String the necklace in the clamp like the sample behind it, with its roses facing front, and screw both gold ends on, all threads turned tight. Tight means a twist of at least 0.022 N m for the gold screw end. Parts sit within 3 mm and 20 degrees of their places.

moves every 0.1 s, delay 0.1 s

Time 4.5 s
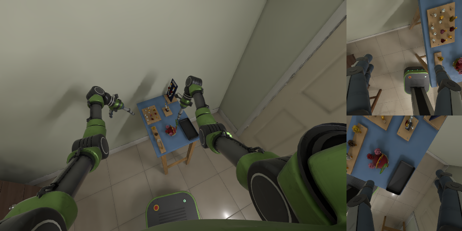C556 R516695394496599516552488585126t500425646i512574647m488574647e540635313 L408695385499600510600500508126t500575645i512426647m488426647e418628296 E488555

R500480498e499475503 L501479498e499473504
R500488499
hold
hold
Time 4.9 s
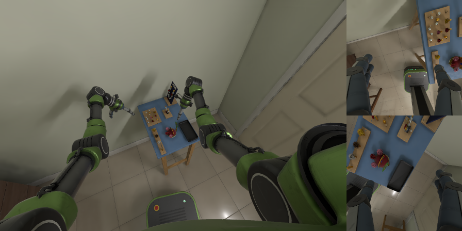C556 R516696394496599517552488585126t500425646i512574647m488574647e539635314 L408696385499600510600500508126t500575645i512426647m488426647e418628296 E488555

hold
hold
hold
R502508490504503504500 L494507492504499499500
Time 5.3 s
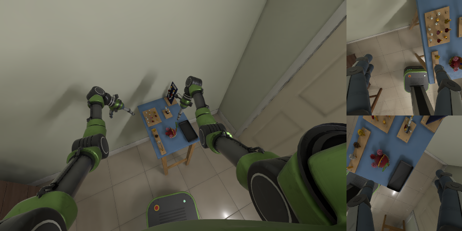C556 R516696394496599516552488585126t500425646i512574647m488574647e540635313 L409696385499600509600500508126t500575645i512426647m488426647e418628296 E488555

R503517481508507509500 L487517486508498499500
R505527465513513515500 L477529474515496498500
R506529451517517520500 L471535464520495499500
R508521437520521522500 L467536451524493500500
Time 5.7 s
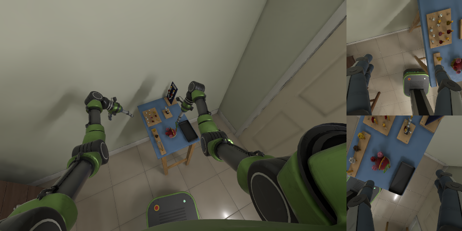C556 R516701389489597524558487580126t500425646i512574647m488574647e542643303 L405700382500599517599498510126t500575645i512426647m488426647e418634289 E488555

R509508429521523524500 L467532442527492501500
R509492427520524523500 L470524434528490503500
R509479429519523522500 L475515430529489506500
R509467435517522519500 L481503428528488508500
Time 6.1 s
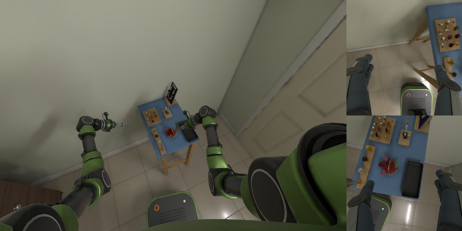C556 R518705370475584549579488560126t500425646i512574647m488574647e548658266 L394711366498590544598494517126t500575645i512426647m488426647e421650264 E488555

R508461442514520517500 L486492427526487510500
R507462454511516514500 L492482429523487511500
R506468466508512510500 L496476433521487511500
R504479480505507506500 L499475445517489510500
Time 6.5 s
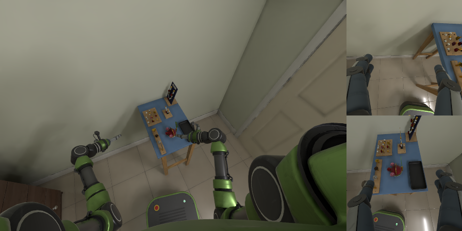C556 R520694351474569567592497539126t500425646i512574647m488574647e547657234 L388710344482572567596496529126t500575645i512426647m488426647e436659236 E488555

R502489491503503503500 L501478458512491508500
L502485475507495505500
L501492488
R500500500
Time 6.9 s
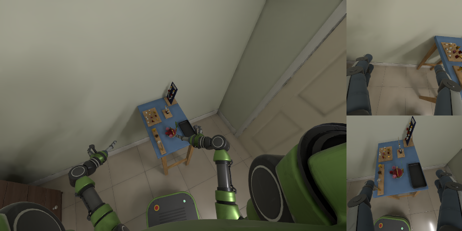C556 R521689347474564572594500534126t500425646i512574647m488574647e546655227 L387703329468558575592500539126t500575645i512426647m488426647e450658222 E488555

hold
hold
hold
hold
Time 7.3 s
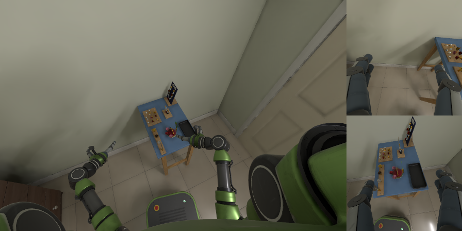C556 R521689346474564572594500534126t500425646i512574647m488574647e546655226 L387702328468557575592500540126t500575645i512426647m488426647e452657221 E488555

hold
R501500499 L501499499
hold
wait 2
B500503496
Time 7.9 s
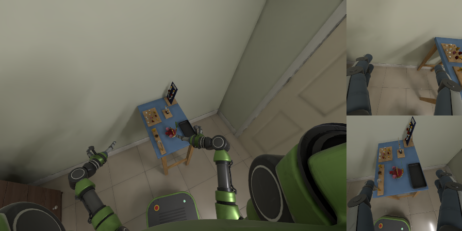C556 R521689346474564572594500534126t500425646i512574647m488574647e546655226 L387702328468557575592500540126t500575645i512426647m488426647e452657221 E488555

B501508489
B502514481
B502520474
R497499499 L497501499 B503526467
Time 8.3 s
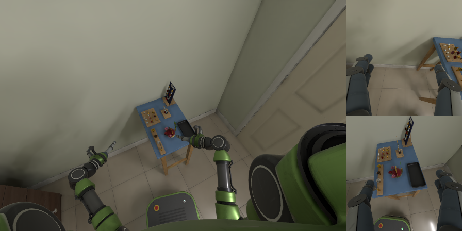C556 R521689346474564572594500534126t500425646i512574647m488574647e545655226 L386702328467557575592500540126t500575645i512426647m488426647e450657221 E488555

B504532460
B504537453
B505541447
B506544441
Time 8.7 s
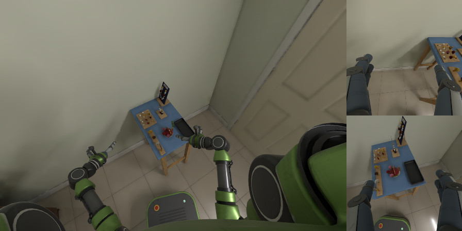C556 R521689346474564572594500534126t500425646i512574647m488574647e545655226 L387702328468557575592500540126t500575645i512426647m488426647e451657221 E488555

B507548436
B508552431
B509556428
B509558424
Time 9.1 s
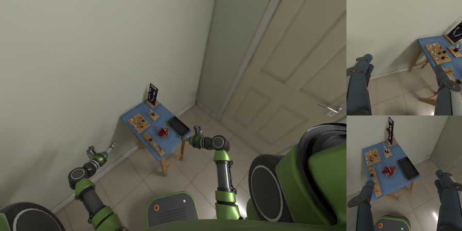C556 R521689346474564572594500534126t500425646i512574647m488574647e545655226 L387702328468557575592500540126t500575645i512426647m488426647e451657221 E488555

B509560421
B510561419
R500500500 B510562419
B510562418
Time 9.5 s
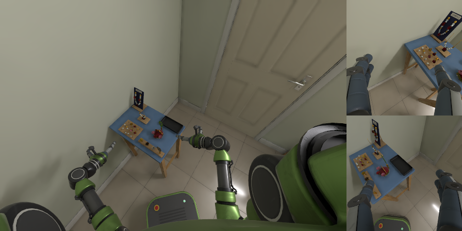C556 R521689347474564572594500534126t500425646i512574647m488574647e546655227 L387702328468557575592500540126t500575645i512426647m488426647e452657222 E488555

B510562418
B510562419
B509560421
B509558423
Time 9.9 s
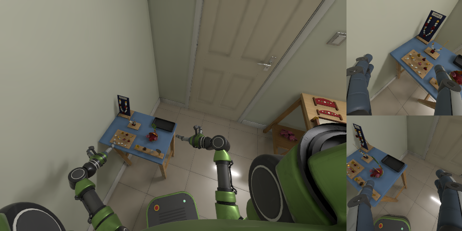C556 R521689346474564572594500534126t500425646i512574647m488574647e546655226 L387702328468557575592500540126t500575645i512426647m488426647e451657221 E488555

B509556426
B508554430
B507550434
B506546439
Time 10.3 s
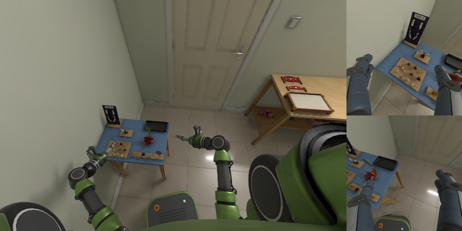C556 R521689346474564572594500534126t500425646i512574647m488574647e544655225 L387702328468557575592500540126t500575645i512426647m488426647e449657222 E488555

B506542445
B505538451
B504533457
B503527464
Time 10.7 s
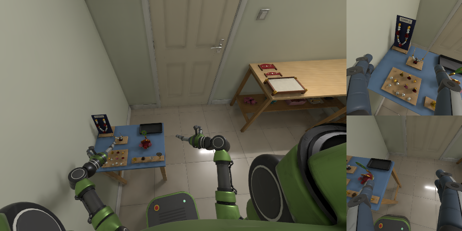C556 R522689346474564572594500534126t500425646i512574647m488574647e547655226 L387702328468558575592500540126t500575645i512426647m488426647e452657221 E488555

B502521471
B502516479
B501511486
hold
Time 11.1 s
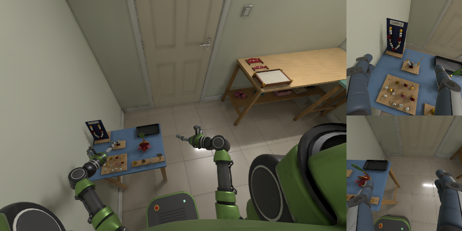C556 R522689346474564572594500534126t500425646i512574647m488574647e547655226 L388702328468558575592500540126t500575645i512426647m488426647e453657221 E488555

hold
hold
hold
hold
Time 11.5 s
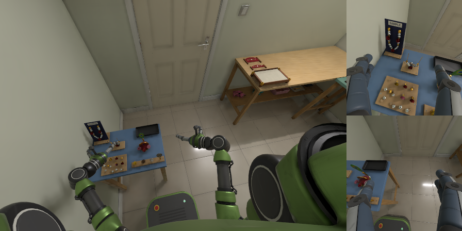C556 R521689346474564572594500534126t500425646i512574647m488574647e546655226 L387702328468558575592500540126t500575645i512426647m488426647e452657221 E488555

hold
hold
E514500
E541500
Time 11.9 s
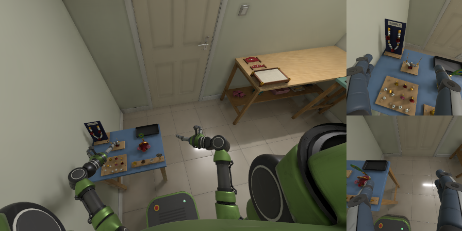C556 R521689346474564572594500534126t500425646i512574647m488574647e546655226 L387702328468558575592500540126t500575645i512426647m488426647e452657221 E488555

E575501
E604501
E621501
E620501
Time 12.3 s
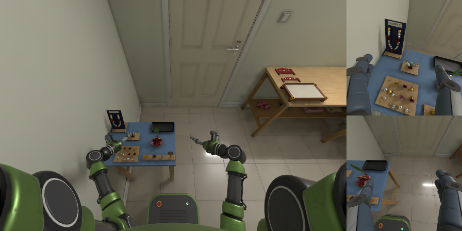C556 R550689336494564576600500508126t500425646i512574647m488574647e543655213 L416702353488557581599500514126t500575645i512426647m488426647e450657233 E503555

E601501
E567501
hold
hold
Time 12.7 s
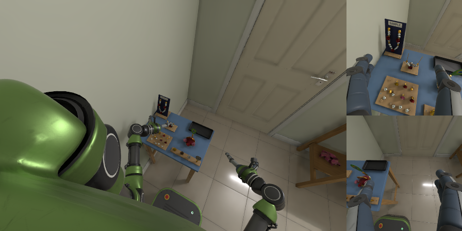C556 R591689301528564571593500463126t500425646i512574647m488574647e531654194 L479702376525558578595500469126t500575645i512426647m488426647e456657253 E530556

hold
hold
hold
hold
L498508496498500501500
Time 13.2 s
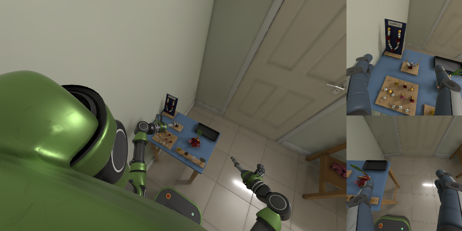C556 R595689296532564570591500459126t500425646i512574647m488574647e529654193 L486702376529558576593500464126t500575645i512426647m488426647e457657255 E532556

L497518492495500502500
L495531487492500503500
L493541484489499504500
L492546482487499505500
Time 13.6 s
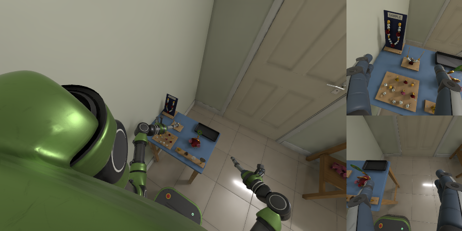C556 R595689296532564570591500459126t500425646i512574647m488574647e529654193 L485709374528562573593500464126t500575645i512426647m488426647e457657255 E532556

L492546482487499505500
L494539484489500504500
L495531487491500503500
L497519492
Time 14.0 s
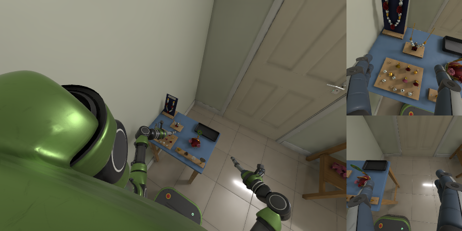C556 R595689296532564570591500459126t500425646i512574647m488574647e529654193 L482723368524573564594500465126t500575645i512426647m488426647e457657256 E532556

hold
hold
hold
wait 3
L492506504501495505500t500491500i500509500m500509500
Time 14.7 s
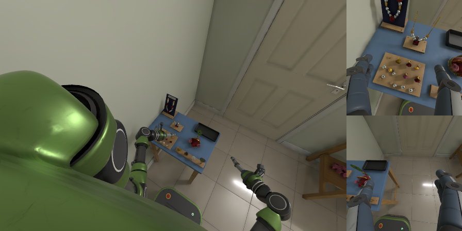C556 R595689296532564570591500459126t500425646i512574647m488574647e529654193 L482727367523575561594500465126t500575645i512426647m488426647e457658257 E532556

L484513509501490510500t500488500i500512500m500512500
L476519514502485514500t500489500i500511500m500511500
L473521516502483516500t500489499i500511499m500511499
L473523516502483516500t500489500i500511500m500511500
